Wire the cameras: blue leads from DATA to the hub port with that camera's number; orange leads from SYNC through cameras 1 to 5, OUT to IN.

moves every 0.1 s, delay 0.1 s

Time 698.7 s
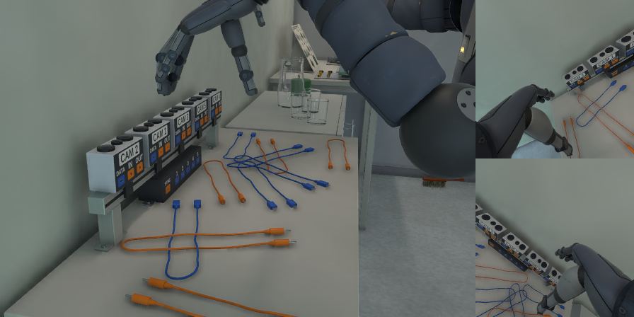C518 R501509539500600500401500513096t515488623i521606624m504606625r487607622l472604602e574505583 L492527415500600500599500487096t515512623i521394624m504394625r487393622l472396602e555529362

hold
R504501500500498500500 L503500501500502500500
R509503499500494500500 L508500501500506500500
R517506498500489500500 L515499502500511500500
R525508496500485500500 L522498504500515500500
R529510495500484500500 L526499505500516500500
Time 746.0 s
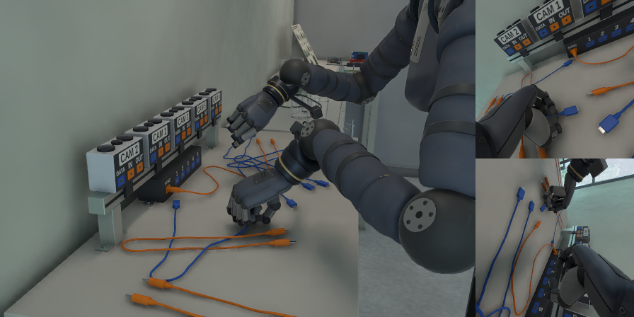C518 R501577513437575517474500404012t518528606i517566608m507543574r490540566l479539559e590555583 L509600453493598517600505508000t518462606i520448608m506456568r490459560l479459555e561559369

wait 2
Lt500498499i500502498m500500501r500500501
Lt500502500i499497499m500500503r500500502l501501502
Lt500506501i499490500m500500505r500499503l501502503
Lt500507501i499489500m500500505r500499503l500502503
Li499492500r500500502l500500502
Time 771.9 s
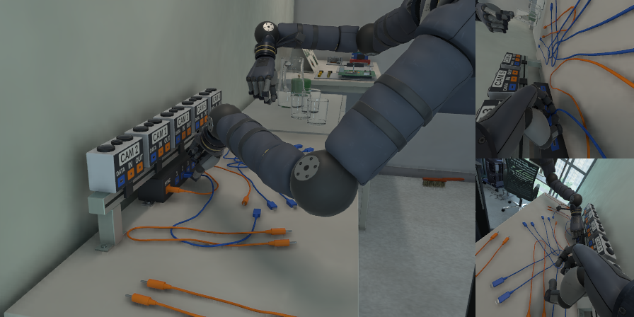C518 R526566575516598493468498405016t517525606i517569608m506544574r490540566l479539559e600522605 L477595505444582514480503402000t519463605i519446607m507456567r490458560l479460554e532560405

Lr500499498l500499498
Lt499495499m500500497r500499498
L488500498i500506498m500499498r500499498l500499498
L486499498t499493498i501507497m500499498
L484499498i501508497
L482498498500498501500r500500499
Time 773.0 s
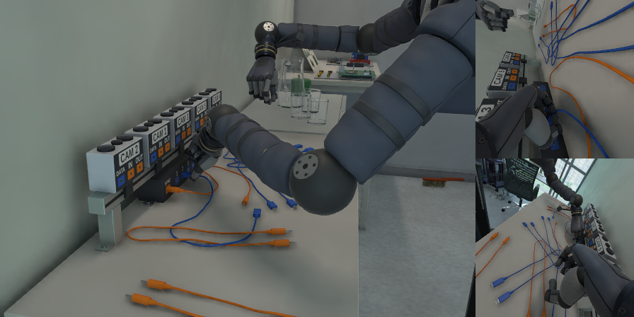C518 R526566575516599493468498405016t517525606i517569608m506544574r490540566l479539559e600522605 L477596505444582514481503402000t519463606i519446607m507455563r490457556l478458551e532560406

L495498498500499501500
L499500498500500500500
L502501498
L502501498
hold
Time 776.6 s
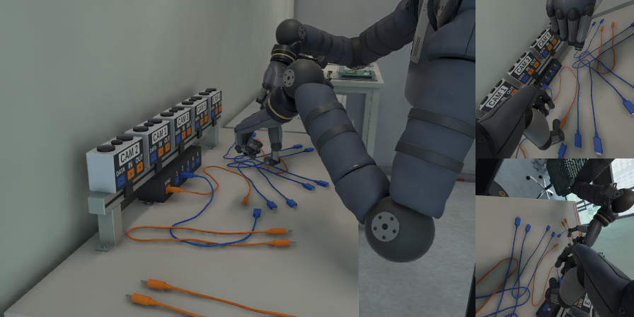C518 R519565520452587507517517403012t517528607i517566608m507544574r491540566l479539559e586535596 L515579479501599510579505439013t517472606i518433608m506456574r490459566l479460559e568577399

R498499458501486515500 L513523484514475493500
R499499462500487515500 L510528488513478495500
R499500473499489512500 L506526493510485497500
R499500484499491509500 L503520497506491498500
R499500494 L501511499
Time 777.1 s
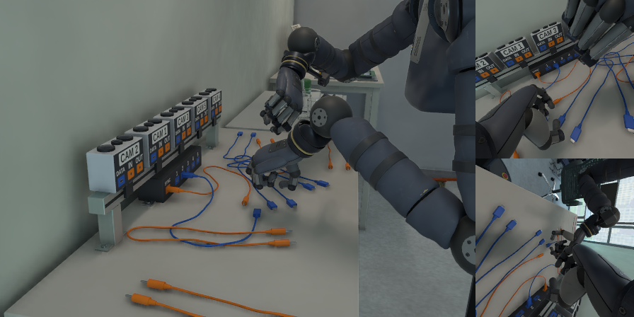C518 R518564501431573494534524409012t517528607i517566608m507544574r491540566l479539559e580541590 L521591474504594534597505474013t517472606i518433608m506456574r490459566l479460559e593577395

hold
R500500500
L500500500
L500501500
L500505500
L500510500500499500500
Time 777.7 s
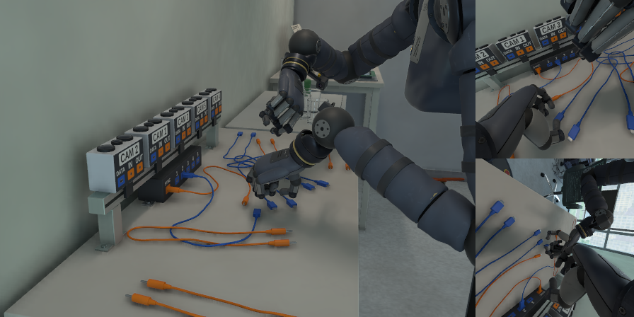C518 R518564500430571492535524410012t517528607i517566608m507544574r491540566l479539559e580541590 L521593474503594534597505476013t517472606i518433608m506456574r490459566l479460559e594577394

L500515500
L500518500
L500515500
L500510500
L500505500
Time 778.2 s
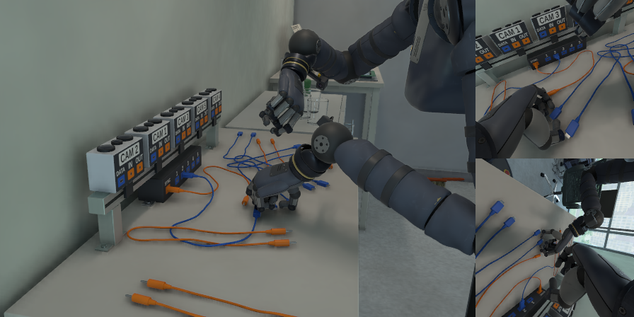C518 R518564500430571492535524410012t517528607i517566608m507544574r491540566l479539559e580541590 L521600474503594535597505477013t517472606i518433608m506456574r490459566l479460559e597577394

hold
Lt500496501i500505499
Li500505500
Li501505500
Li500505500
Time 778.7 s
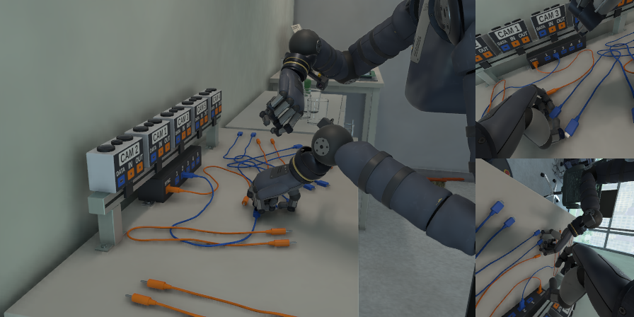C518 R518564500430571492535524410012t517528607i517566608m507544574r491540566l479539559e580541590 L521601474503594535597505477007t518469605i518437608m506456574r490459566l479460559e597577394

Lt499502501i500501499
Lt499499500i500503498m500500498r500500499l500500499
Lt500496499i501505497m500500497r500500497l500500497
Lm500500497
Lt500494499i501506498m500500497r500500497l501499498
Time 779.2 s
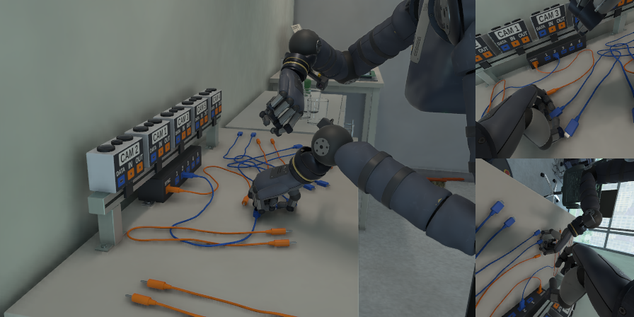C518 R518564500430571492535524410012t517528607i517566608m507544574r491540566l479539559e580541590 L521601474503594535597505477005t518468605i518440607m507456572r490459564l479460557e597577394

Li501507498m500500497r500500497l501499498
Lm500500497l501499498
Lm500500497r500500497l500500498
Lm500500497l500500498
L500501500500501500500m500500497r500499497l500500498
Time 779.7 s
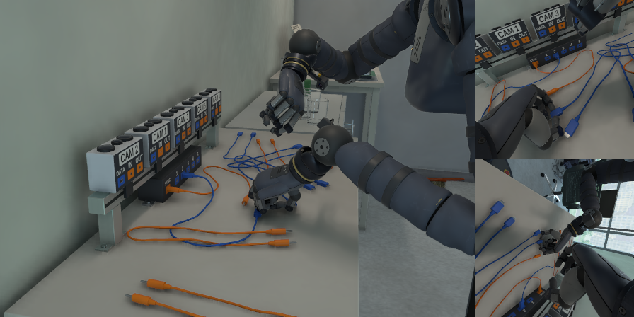C518 R518564500430571492535524410012t517528607i517566608m507544574r491540566l479539559e580541590 L521601474503594535597505477004t518467605i518440608m507456567r490459560l479459554e597577394

R499502500 L499490501500503500500
R499504500 L497478504500507500500t500495498m500499498r499499498l500499498
R500506500 L494466510500514500500t500496498i501506497m500499498
R501507500 L492461517500521500500t500498499i501504498r500499499
R500507500 L489465522500525500500m500500501r500499500
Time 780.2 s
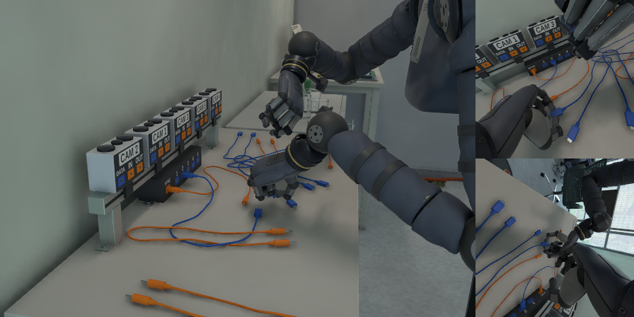C518 R518566500430571492535524410012t517528607i517566608m507544574r491540566l479539559e581542590 L520590476508594534593505463004t518467606i518440608m507455563r490458557l478458551e582577393

R500507500 L487473526500528500500i501503498l500500501
R500508500 L486480529500530500500i501504498
R500508500 L486486529500531500500t501497498i501505497m500500499e446488519
R500507500 L487493528500530499500t501496498
R500506500 L488498525501528499500i501506497r500499499l500500499
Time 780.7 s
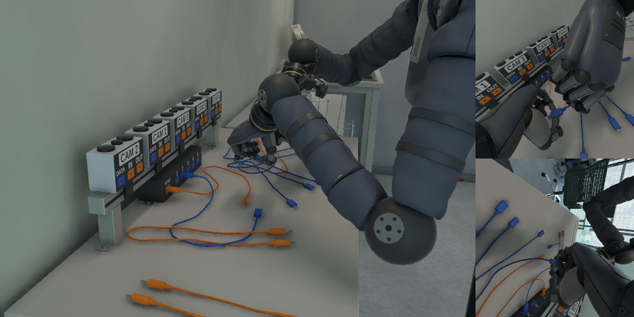C518 R518570500430571492535524410012t517528607i517566608m507544574r491540566l479539559e582543589 L513579490524594524561505421004t518467606i519440608m507455564r490458557l478458552e552572401

R500504500 L491503517501521500500t501495498i501507497
R500503500 L495506509501514500500
L499504504t501493497i501508496
Lt501496498i501506498m500499499
Lt501497499i500504499m500499500
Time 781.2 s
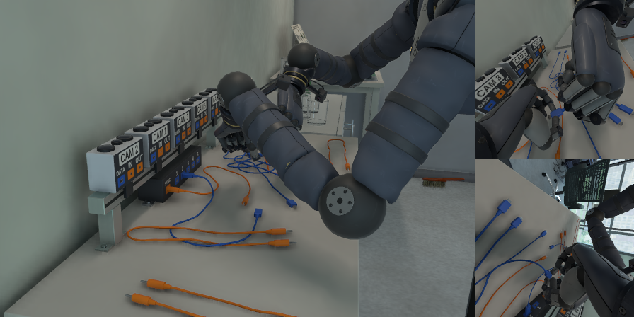C518 R518572500430571492535524410012t517528607i517566608m507544574r491540566l479539559e582544589 L510580497530594517536505407004t518467606i518441608m507455563r490457556l478458551e544568405

L500500500500500500500m500500501r500501501l501500501
Li500504498m500501502r500501502l501501502
Lm500501502
R500501500500499501500
R499504500499497501500
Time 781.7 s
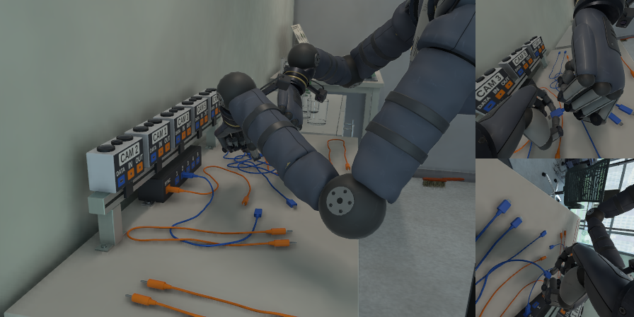C518 R518572500430571492535524410012t517528607i517566608m507544574r491540566l479539559e583544589 L510580497530594517536505407004t518467606i518441609m507456565r490458558l478459553e544568405

R497508500498496501500
R495511499498495501500
R494514499498494501500
R494514499498494501500
R495512500498494502500t500501499i500499500
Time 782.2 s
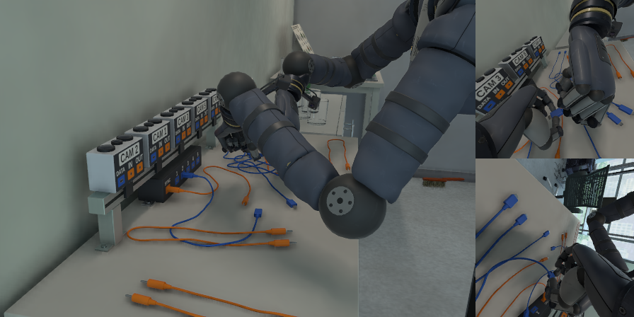C518 R515577499430569483543522412012t517528607i517566608m507544574r491540566l479539559e584544589 L510580497530594517537505407004t518467606i518441609m507456565r490458558l478459553e544568405

R496509500498495502500t500504499i500497499m500500499r500500499l500500499
R498506500499497501500t500501500i500499500m499500500r499500500l500500501
R499502500t500503499i500498499m500500499r500500499l500500499
Rt500499500i500499500m500500501r500501500l500500501
Rt500500499i500498500m500500501l501500500
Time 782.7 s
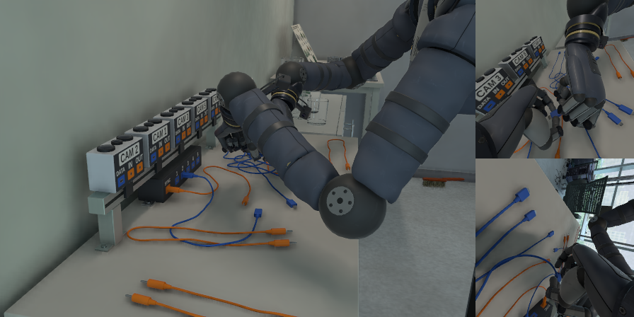C518 R514581499430567477548521415009t517530606i518564607m506544574r490540566l479539559e584545589 L510580497530594517537505407004t518467606i518441609m507456565r490458558l478459553e544568405

Rt501503499i501496499m500500498r500501498l500500498
Rt500504501i500496501m499500500r500500501l501500500
R500500499t500501500i500499500m500499500r500499500l500500501
Rt500499501i500499501m500500501r500500501
Rt500499500i500498500
Rt500502499i500496498m500501499r500500499l500500498
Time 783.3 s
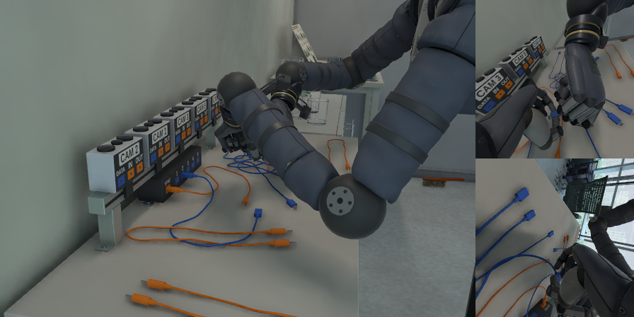C518 R514581499430567478548521415005t518532606i518560608m506543574r490540566l479539560e584545589 L510580497530594517537505407004t518467606i518441609m507456565r490458558l478459553e544568405

Rt500501500i500499500m500500501r499500500l500500499
R499500500t500501500i500501500m500500501r500500501l500500501
R498499499t500501501r500500501l500500501
R498499498t500504500i501495500
Rt500504500i500495500
Rt500502500i500495500
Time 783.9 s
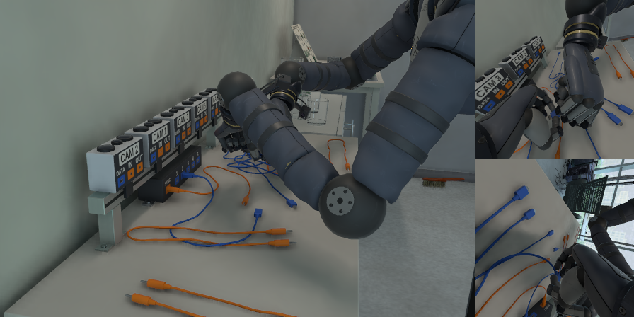C518 R513581498430567478548521415000t518535606i519557608m506543574r490540566l478539560e583545589 L510580497530594517537505407004t518467606i518441609m507456565r490458558l478459553e544568405

Rt500500499i500499499
Rt500504498i501497498m500500498r500500498l500500498
Rt500505497i501496497m500500497r500500497l501500497
Rm500500497r500500497
Rm500500497r500500497l501501497
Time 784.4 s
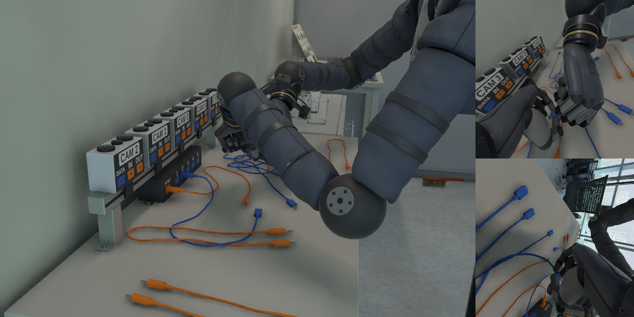C518 R513581498430567478548521415000t518535606i519556607m506543572r490540564l479539557e583545589 L510580497530594517537505407004t519467606i518441609m507456565r490458558l478459553e544568405

Rm500500497r500500497
Rm500500497r500500497l500500498
Rm500500497r500500497l500500498
hold
R501500500m500500497r500501497l500501498
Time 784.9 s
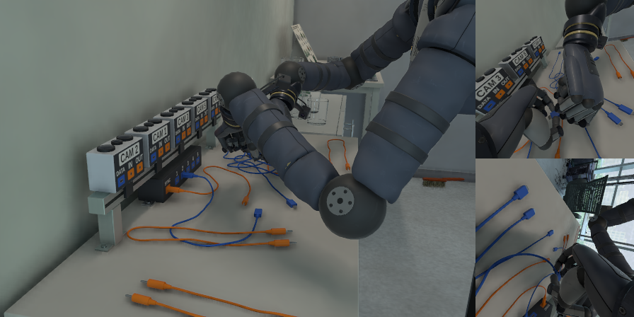C518 R513581498430567478548521415000t518535606i519556607m506544567r490540559l479540553e583545589 L510580497530594517537505407004t519467606i518441609m507456565r490458558l478459553e544568405

hold
Ri500497499m500501497l500501498
Rr499501499
Rt501503499l500501499
Rt501504499i501497499m500501499r500501499
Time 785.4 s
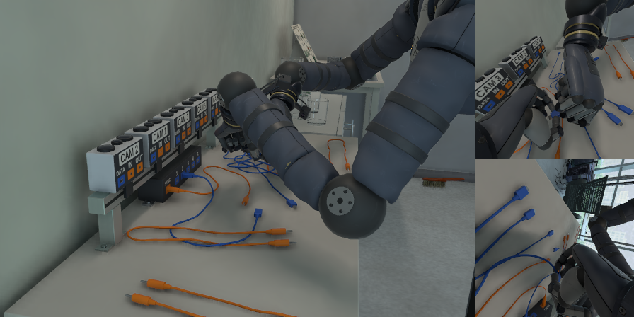C518 R513581498430567478548521415000t517537605i519554607m506544563r490542557l478541551e583545589 L510580497530594517537505407004t519467606i518441609m507456565r490458558l478459553e544568405

Rr500502499
Ri501496498
Lt500498499i500502499
Lt500499500i500501500
Lt500501500i500499500
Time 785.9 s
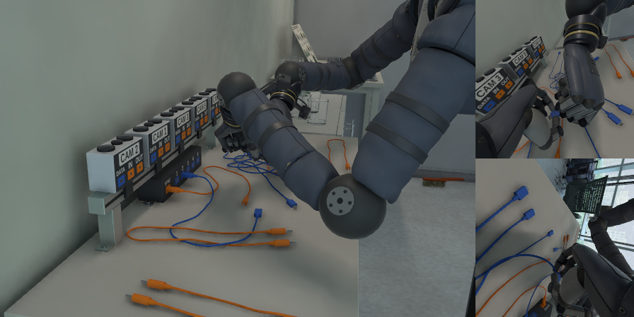C518 R513581498430567478548521415000t518537606i519554607m506545562r490543556l478542551e583545589 L510580497530594517537505407004t518467606i518440609m507456565r490458558l478459553e544568405

Lt500503500i500498500
Lt500504501i500496499
Lt500507501i499493499m500500501r500500501l500500501
Lt499505500i499493499m500501505r500501504l500502502
Lm500500506r500501504l501502503
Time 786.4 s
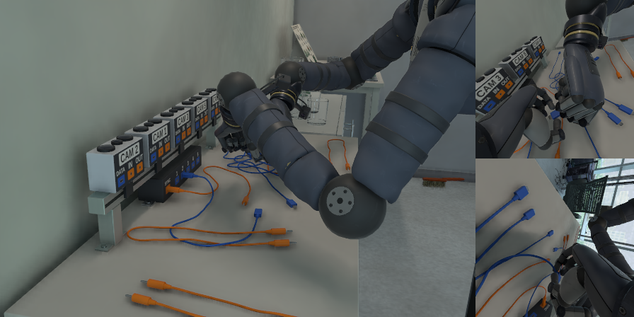C518 R513581498430567478548521415000t518537606i519554607m506545562r490543556l478542551e583545589 L510580497530594517537505407015t518474607i517433608m507456567r490458560l478460554e544568405

Lm500500506r500501504l501502503
Lr500501503l500500502
Lm500500502r500501503l500500502
Lm500500501r500500502
L500496499m500500501l501500502
L498486495499500501500r500500501
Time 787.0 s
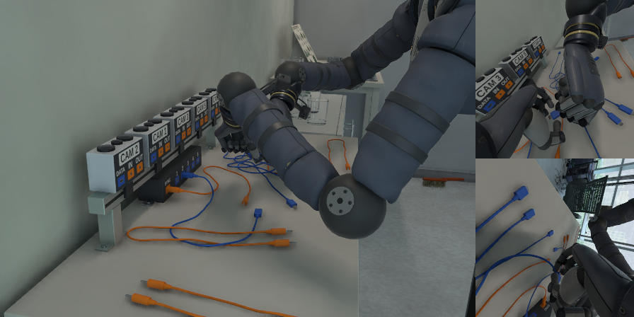C518 R513581498430567478548521415000t518537606i519554607m506545562r490543556l478542551e583545589 L510580497530594517537505407016t518475607i517431608m507456573r490460565l479462558e544568405

L495474489498500502500l500499501
L495462481498500504500
R500500500500502500500 L497456475497500505500
R500501500500508500500 L499454471497500505500
R496504498501514499500 L500455470497500505500
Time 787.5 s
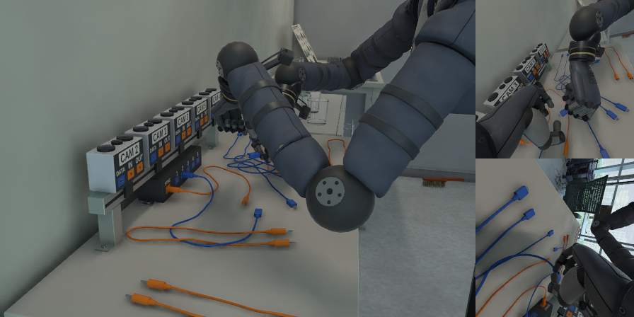C518 R513581499429567479545521413000t518537606i519554607m506545562r490543556l478542551e584546589 L508563488524596514536504407016t518475607i517431608m507456574r490460566l479461559e536561400

R487507493501520499500 L501458470496500505500e484483489
R477509490501525499500 L502464473496500504500
R472511488500526500500 L501475479497500503500
R469512488500524500500 L501485487498500502500e491487489
R468513490500523499500 L501493494e494491491
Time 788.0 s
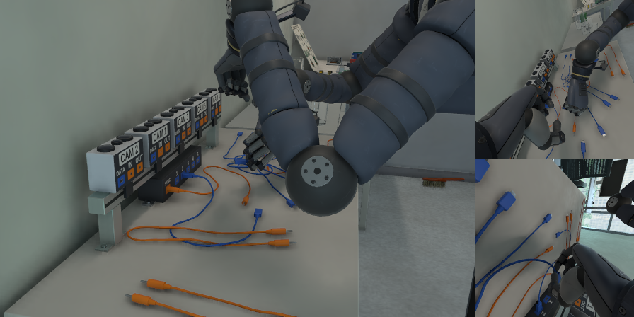C518 R503586495428569509509521403000t518537606i519554607m506545562r490543556l478542551e580558574 L509545474516598509537502407016t518475607i517431608m507456574r490460566l479461559e529553394

R467515492501521499500
R466517494501519500500
R469516497500515500500
R479512499500509500500
R488508501500504500500 L500500501
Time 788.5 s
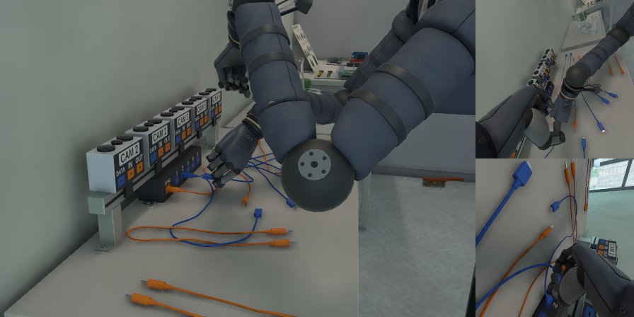C518 R487594493436570532477522405000t518537606i519554607m506545562r490543556l478542551e573564558 L509544473516598508537502407016t518475607i517431608m507456574r490460566l479461559e529552393

R493505501500502500500
R496503501
hold
hold
hold
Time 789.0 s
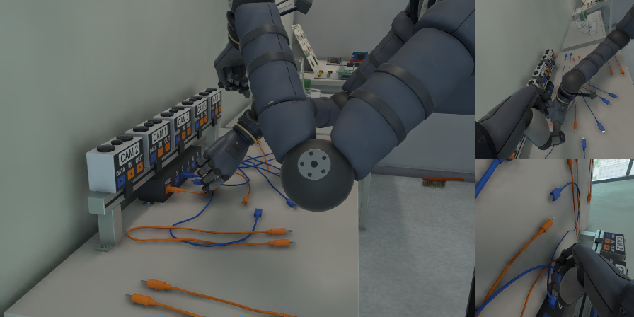C518 R484595493437570534474522406000t518537606i519554607m506545562r490543556l478542551e573565556 L509544473516598508537502407016t518475607i517431608m507456574r490460566l479461559e529552394

R494500502
R488500503499501500500
R486499503498501499500
R488500503498501499500
R490500503
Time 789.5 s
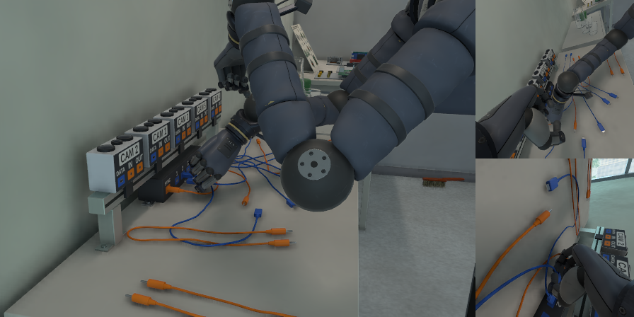C518 R479596494438571533473520406000t518537606i519554607m506545562r490543556l478542551e570563556 L509544473516598508537502407016t518475607i517431608m507456574r490460566l479461559e529552394

R493500503
R496499502
hold
hold
hold
R500501499499500500500
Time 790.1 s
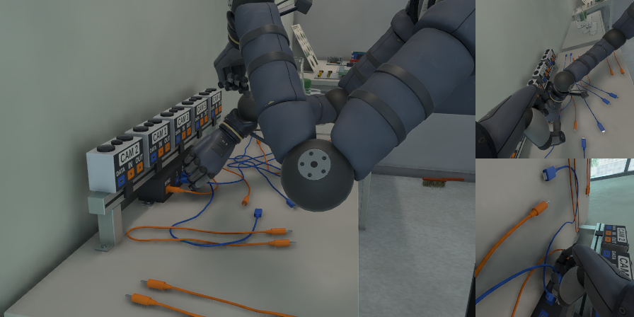C518 R477595495438571533473520406000t518537606i519554607m506545562r490543556l478542551e569562556 L509544473516598508537502407016t518475607i517431608m507456574r490460566l479461559e529552394

hold
hold
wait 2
R498500500499499500500
R496500502
R492499504
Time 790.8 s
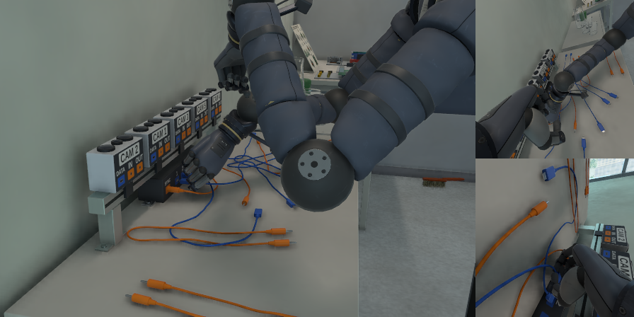C518 R476596495438572531474519405000t518538606i519554607m506545562r490543556l478542551e568562556 L509544473516598508537502407016t518475607i517431608m507456574r490460566l479461559e529552394

R490498505500501500500
R489498505500501501500
R487497505
R488498505
hold
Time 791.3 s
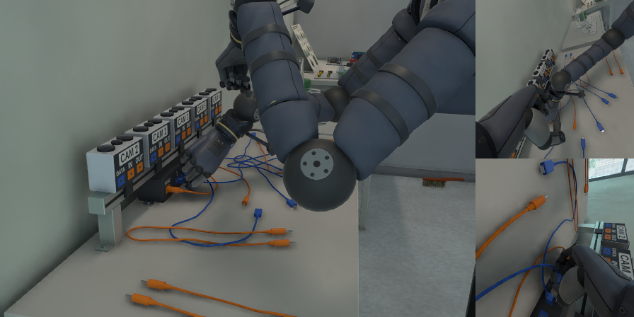C518 R474596496438572531473518405000t520538605i520554606m506545562r490543556l478542551e567561555 L510543473516598508537502407016t518475607i517431608m507456574r490460566l479461559e529552394

R490499505501501501500
hold
hold
R496498503
R502499501
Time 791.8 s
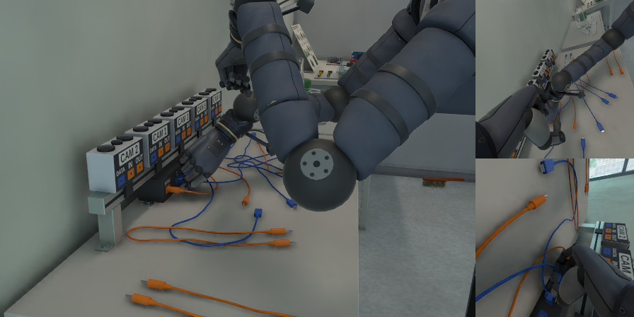C518 R475595496438571532473519406000t519538605i520554606m506545562r490543556l478542551e567562555 L509543473516598508537502407016t518475607i517431608m507456574r490460566l479461559e529552394

R507500499500500500500
R511501498i500497499m500500501r500500501
R514500496t500503499m500499502r500499501l501499501
R513500496r500499501
R511500496i500497499
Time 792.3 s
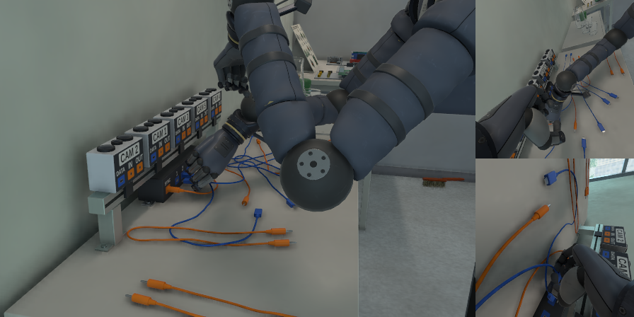C518 R480595495438571532473519406000t518537606i519554607m506544564r490542557l479541552e571563556 L509544473516598508537502407016t518475607i517431608m507456574r490460566l479461559e528552394

R509501497m500500501r500500501l500500501
R508500498
R507500498
hold
R502500499
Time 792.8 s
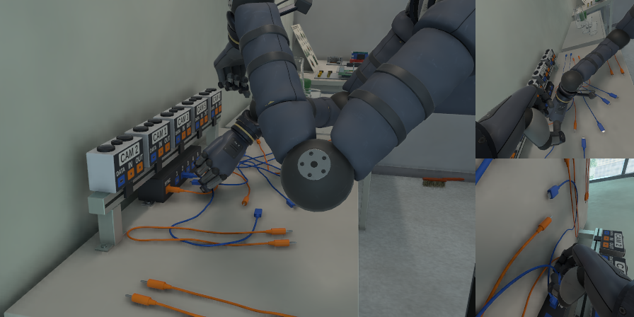C518 R484596493438571532473519406000t518537606i519554607m506544565r490542558l478541552e573565557 L509544473516598508537502407016t518475607i517431608m507456574r490460566l479461559e529552394

hold
hold
R495500502499500500500r500500499
R489500503499500502500
R487500504499501503500
R489500503499501503500
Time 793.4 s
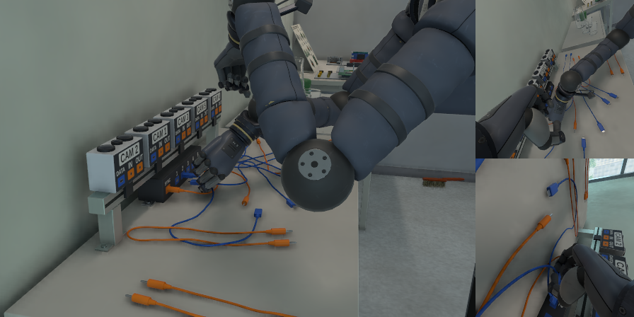C518 R481596494437571532472518405000t518537606i519554607m506544565r490542557l478541552e572564556 L509544473516598508537502407016t518475607i517431608m507456574r490460566l479461559e529552394

R491499502
R492499502500500501500
hold
hold
hold
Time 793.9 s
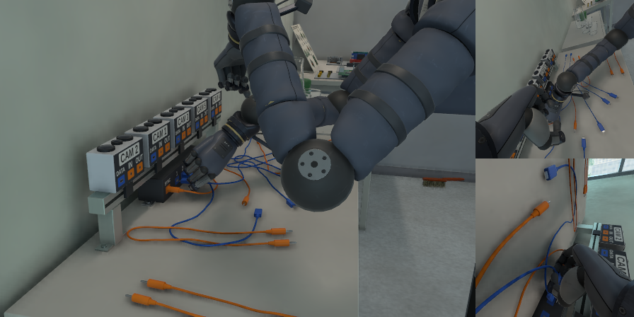C518 R477596495435569532471516406000t518537606i519554607m506544565r490542557l478541552e571564556 L509544473516598508537502407016t518475607i517431608m507456574r490460566l479461559e529552394

R498500500500500501500t501504498i501496498m500500499
R495500501l500500499
R492500503500501501500t501505498l500501499
R490499504500501501500t500505498m500501499r500501499
R489498505
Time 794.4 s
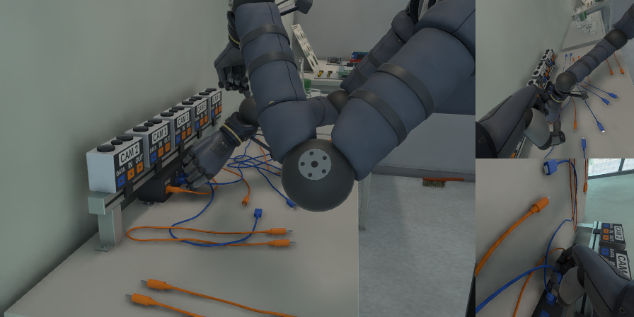C518 R475596496435569532471516406000t519538605i519553607m506545564r490543557l478542552e570563555 L509544473516598508537502407016t518475607i517431608m507456574r490460566l479461559e529552394

R488497506
R488498506
hold
hold
hold
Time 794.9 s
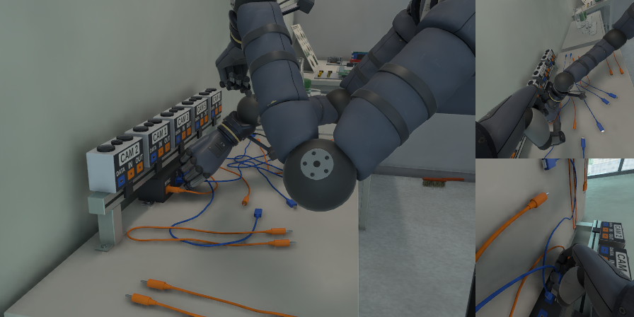C518 R474596496435569532471516406000t519538605i520553606m506545563r490543556l478542551e569563556 L509544473516598508537502407016t518475607i517431608m507456574r490460566l479461559e529552394

R493499504
R496499503
R499499501
R501500500500500500500
R502500499
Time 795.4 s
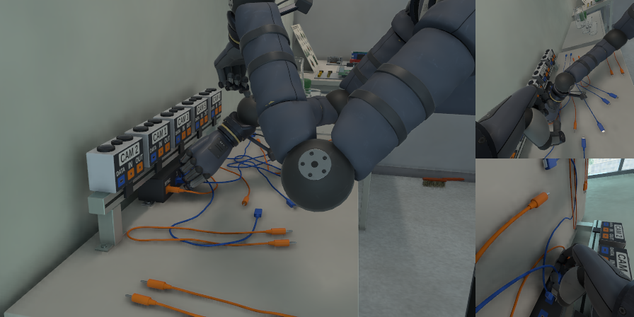C518 R474596496434568532470516406000t518538606i519554607m506545563r490543556l478542551e570563556 L509544473516598508537502407016t518475607i517431608m507456574r490460566l479461559e529552394

R502500499
Rt500503499i500497499
Rt501501499i500499499m500499502r500499502l501499501
Rt500497500i499504500m500498507r500498506l500499503
R501500500t500494501i499507500m500499509r500498508l500498504
Ri499507500m500500504r500499504l501498506
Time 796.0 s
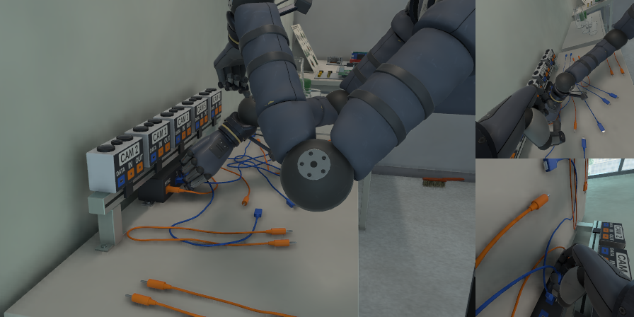C518 R475596496434569532471516406001t517535606i518558607m506543570r490541562l478540554e570563556 L509544473516598508537502407016t518475607i517431608m507456574r490460566l479461559e529552394

Rt500497500m500500502r500500502
Rm500500502r500500502l501500503
hold
R501499500i500500501m500500502l500500501
R505494499m500500502r500499501
R510488497
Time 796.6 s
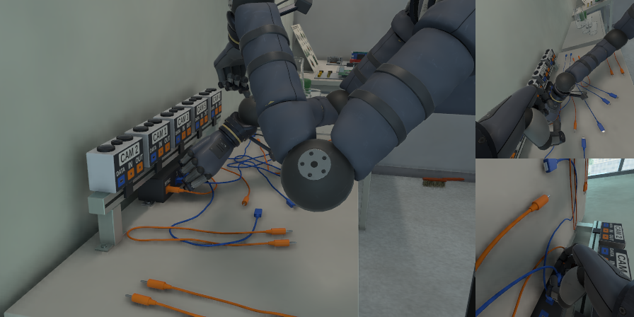C518 R475595496435569532471516406006t517532606i518562608m507543573r490541565l479539559e570563556 L509544473516598508537502407016t518475607i517431608m507456574r490460566l479461559e529552394

R517482496
R521480495t500496500i499504499
R518483496
R512488497
R505494499i500501500
